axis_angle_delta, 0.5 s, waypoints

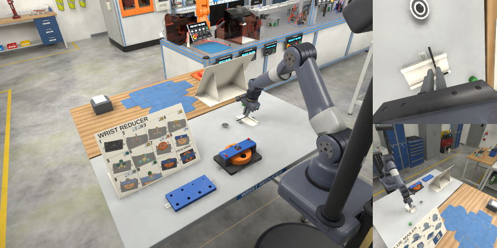R 631 -67 47, 30 0 -96, 96 2 30, 8. Base. Camera -297 797 834, 74 -37 -56, -49 -87 -8

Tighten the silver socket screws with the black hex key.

position: -0.1 0.2 0.0; rotation: -0.15 0.82 -0.56 0.2; gripper: 0.9
